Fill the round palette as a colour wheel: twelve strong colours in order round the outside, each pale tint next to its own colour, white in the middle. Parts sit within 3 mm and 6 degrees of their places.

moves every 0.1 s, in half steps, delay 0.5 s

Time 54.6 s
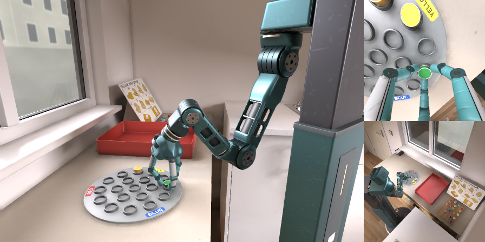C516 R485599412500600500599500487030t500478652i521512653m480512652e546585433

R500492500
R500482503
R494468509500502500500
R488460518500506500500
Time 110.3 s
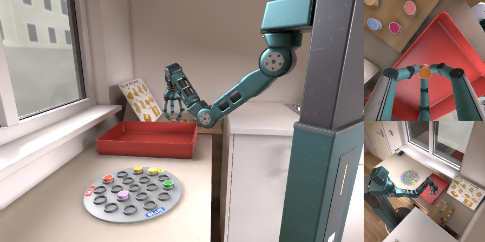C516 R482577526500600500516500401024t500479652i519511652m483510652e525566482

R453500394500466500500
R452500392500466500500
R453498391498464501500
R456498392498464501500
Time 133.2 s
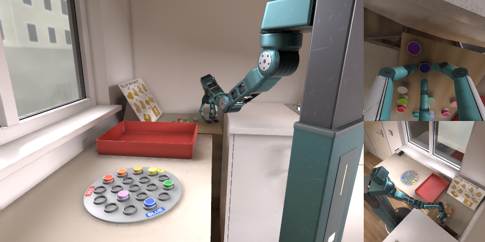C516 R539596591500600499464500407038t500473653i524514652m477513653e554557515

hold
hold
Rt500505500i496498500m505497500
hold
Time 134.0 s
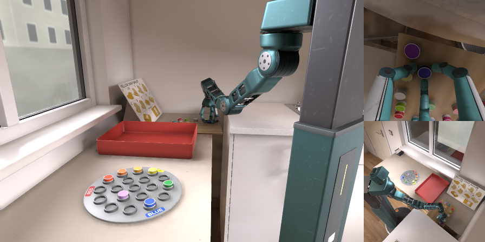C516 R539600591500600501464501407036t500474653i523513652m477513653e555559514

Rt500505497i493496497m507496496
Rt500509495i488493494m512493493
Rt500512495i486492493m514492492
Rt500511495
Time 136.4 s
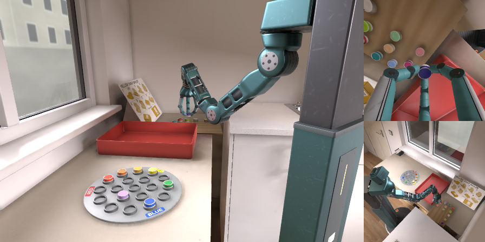C516 R501577548500600501505501400025t500480652i519511652m483510652e535565496

R441500397498470501500
R444500395500468500500
R447500393499468498500
R451500391497470500500
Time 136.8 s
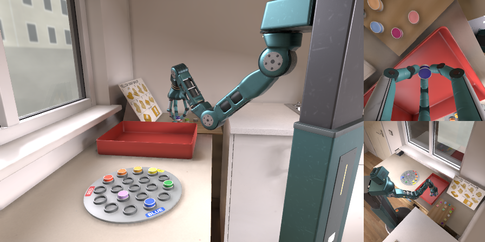C516 R487577528500600501526501403025t500480652i519511652m483510652e529568485

R455500390498470501500
R460500387498468501500
R464500386500468500500
R468500384500468500500
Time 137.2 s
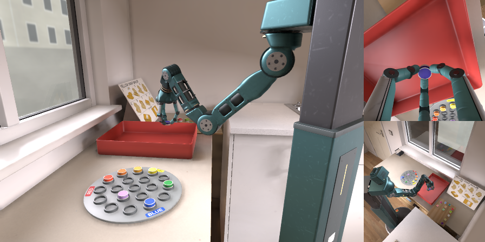C516 R476577507500600501546501411025t500480652i519511652m483510652e524569473

R472500386498470501500
R475500383498470501500
R479500383498468501500
R483500381500468500500
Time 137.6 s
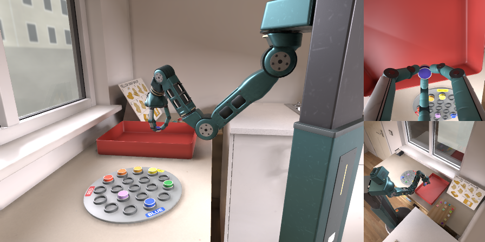C516 R467577483500600501565500424025t500480652i519511652m483510652e521570461

R486500383499468498500
R488500382497470500500
R491500382498470501500
R494502380498470501500
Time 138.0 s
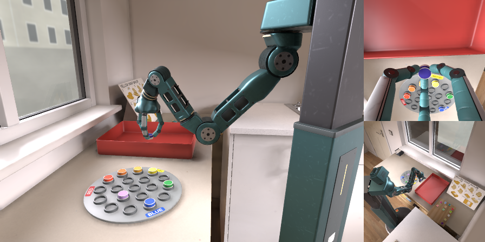C516 R462578460500600501580501440025t500480652i519511652m483510652e520570449

R497504380500470500500
R498510382500472500500
R501516382498472501500
R501520382498472501500
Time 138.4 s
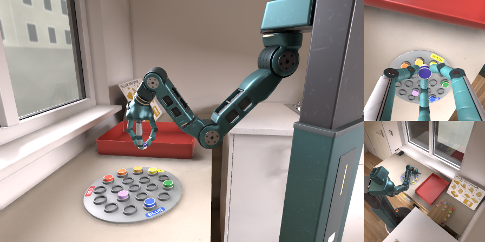C516 R460578435500600500591500459025t500480652i519511652m483510652e520568437

R502526387498474501500
R503534396498478501500
R503540410497480500500
R502542430499486498500
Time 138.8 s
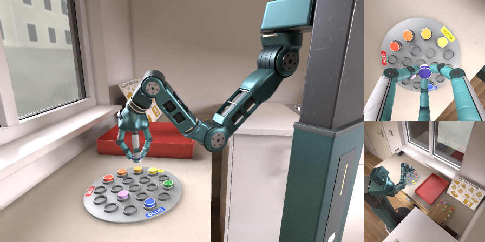C516 R459580411500600501598500479025t500480652i519511652m483510652e521566426

R502540454500490500500
R501534477
R501524492498498501500
Rt500510496i486491493m513494494
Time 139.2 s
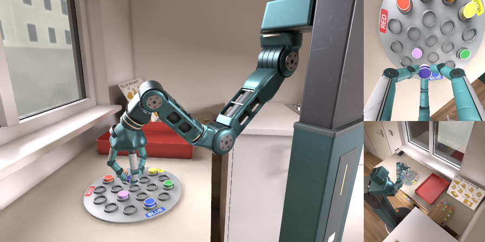C516 R460586389500600500600500495025t500480652i519511652m483510652e524565417

R500502500
hold
hold
hold
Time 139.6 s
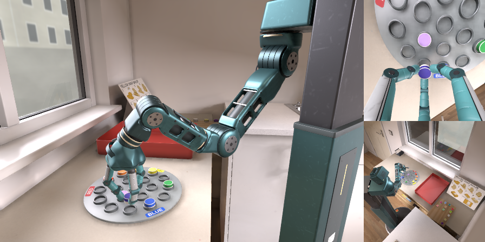C516 R460593382500600501600500500025t500480652i519511652m483510652e526565415

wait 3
R498510501
R500522503
R500528503
R498522501
R500516500
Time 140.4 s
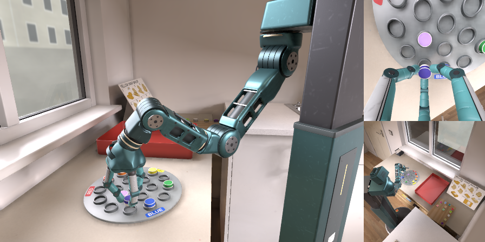C516 R460593382500600500600500500025t500480652i519511652m483510652e526566415

R500510500
R500504500
hold
hold
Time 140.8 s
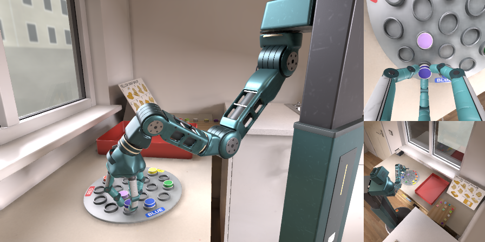C516 R460598383500600500600500500025t500480652i519511652m483510652e527567416

Rt500505498i493495497m507497497
Rt500501500i499500500m501500500
Rt500499500i501500500m499500500
Rt500498500i501501500m498501500
Ri502501500m498501500
R500498500t500497500i502501500m498501500
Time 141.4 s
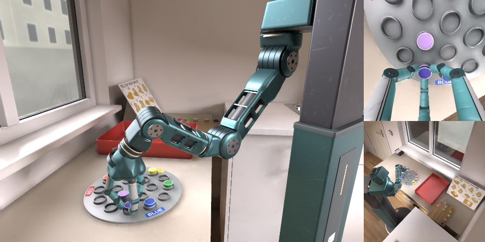C516 R460599383500600500600500500025t500480652i519511652m483510652e528567416

Rt500497500i503502500m497502500
Rt500497500i502501500m497502500
hold
Rt500499500m498501500
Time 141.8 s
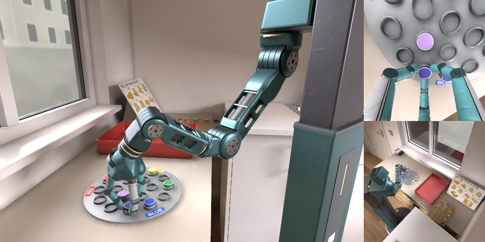C516 R460599383500600500600500500029t500477653i521512653m481511652e528567417

R500496500t500499500
R500486503
R500474507500502500500
R500464517500504500500
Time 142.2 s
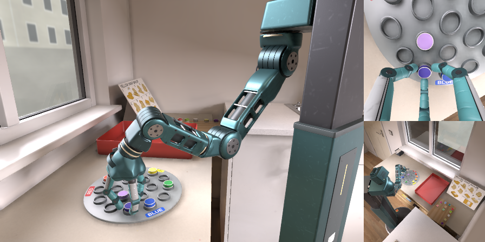C516 R460599383500600500600500500036t500474653i523513653m478513652e528567416

R500456532500508500500
R498450550500510500500
R498446570500516500500
R497450590500522500500
R498456602500526500500
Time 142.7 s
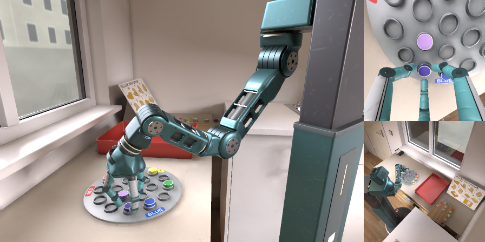C516 R460596384500600500600500499037t500473653i523513653m477513652e527566416

R498466609502528499500
R497474612502528499500
R498480613502528499500
R501486614502530499500
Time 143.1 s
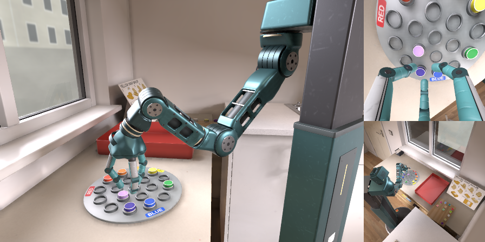C516 R459585395500600500599500490037t500473653i523513653m477513652e524566421

R504492614500530500500
R504498614500532500500
R507500615502532499500
R508500614502532499500
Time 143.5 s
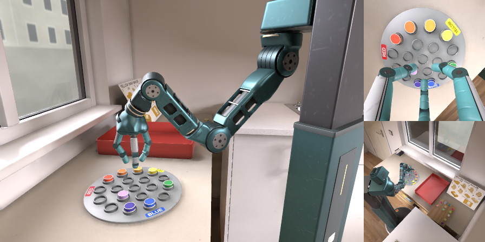C516 R459579417500600500596500471037t500473653i523513653m477513652e520567430

R511498614500532500500
R514498615500532500500
R518500614502532499500
R522500612502532499500
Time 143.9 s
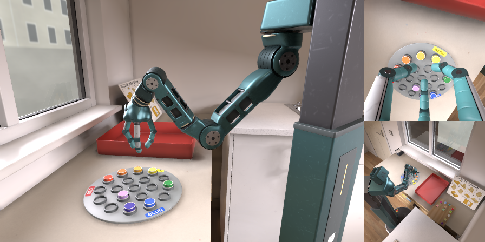C516 R459577441500600500587500450037t500473653i523513653m477513652e519568441

R525500612502532499500
R527500613501534502500
R531500610501534502500
R537500609500532500500
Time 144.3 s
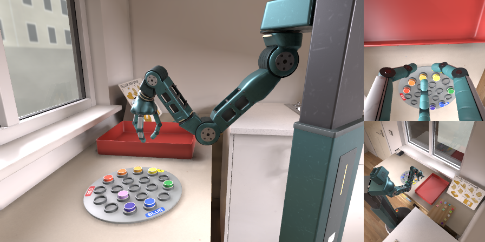C516 R462577464500600499573500432037t500473653i523513653m477513652e519569453

R540500606502532499500
R542500605502532499500
R546498604502532499500
R550498604500532500500
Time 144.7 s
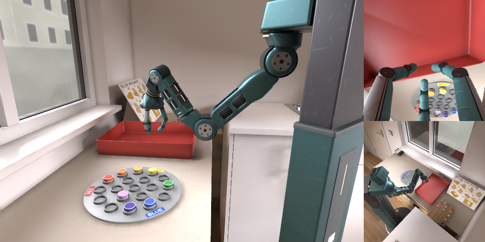C516 R467577487500600500555500417037t500473653i523513653m477513652e520568465

R555500600501532502500
R559500598502532499500
R562500596502532499500
R564498595502530499500
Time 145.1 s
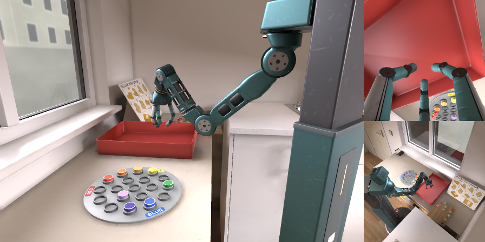C516 R475577509500600500535500406037t500473653i523513653m477513652e523567476

R567500592500530500500
R571500592500530500500
R572500589501530502500
R575498587503530500500
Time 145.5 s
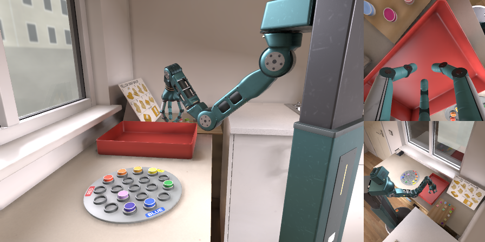C516 R486577530500600500513500401037t500473653i523513653m477513652e528566487

R576500584502530499500
R578500584502528499500
R580502583502528499500
R580506580500528500500
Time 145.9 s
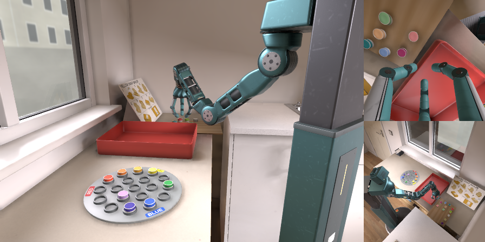C516 R500577549500600499491499400037t500473653i523513653m477513652e534563498

R581512578500528500500
R584516578502526499500
R583522577502526499500
R579528574502524499500
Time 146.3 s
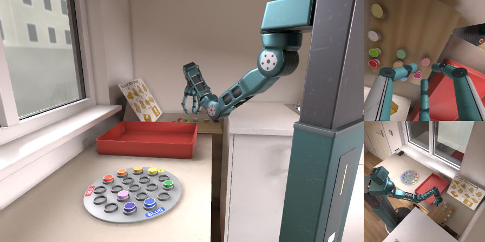C516 R516577566500600500471500404037t500473653i523513653m477513652e541559507

R575536569500522500500
R564542557503518500500
R551544545503514500500
R532542529502510499500
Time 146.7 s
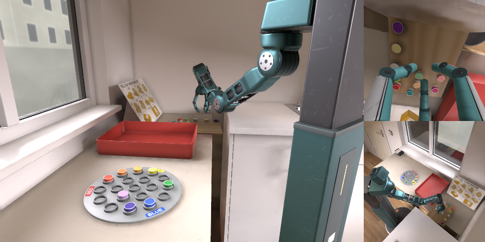C516 R533580583500600500453500412037t500473653i523513653m477513652e549554516

R516534516
R503524505
R501512502
hold
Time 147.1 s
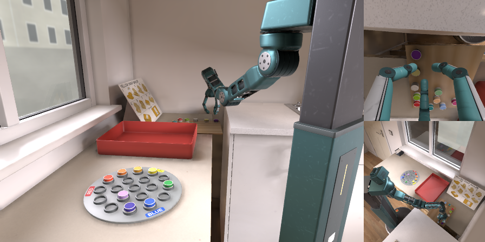C516 R547588596500600500441500419037t500473653i523513653m477513652e556549522

hold
hold
R500510497
R500520497
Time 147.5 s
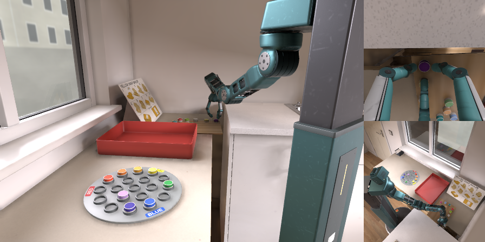C516 R550594599500600500438500421037t500473653i523513653m477513652e557548523

R502524499
R500520500
R500514500
R500510500
hold
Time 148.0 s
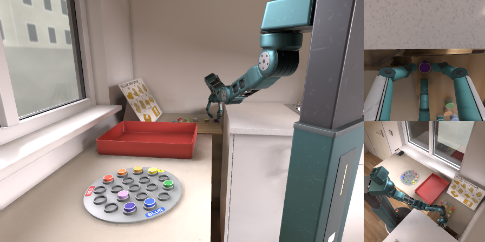C516 R550595599500600500438500421037t500473653i523513653m477513652e557549522

hold
hold
Rt500503500i497498500m502499500
Rt500505500i495497500m504498500
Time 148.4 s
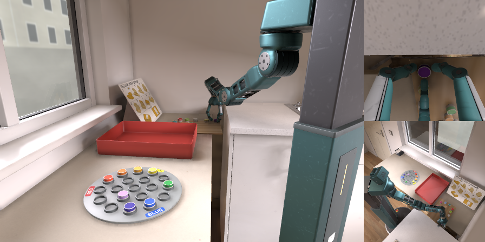C516 R550599599500600500438500421037t500473653i523513653m477513652e558549522

Rt500505500
Rt500505500i495497500m504498500
Rt500505500i495497500m504498500
Rt500500499i499500499m504498500
Rt500503499i496497498m503498499
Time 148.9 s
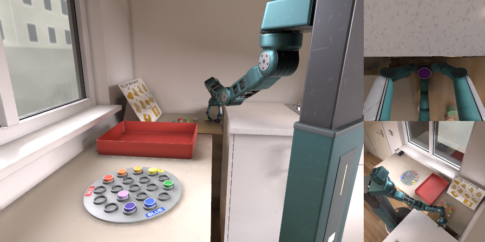C516 R551600599500600500438500421033t500475653i521512653m478513652e558549522

R500500500t500508497i490494495m508496496
Rt500510496i488493494m509495495
hold
R500498500i489494495
R499490498
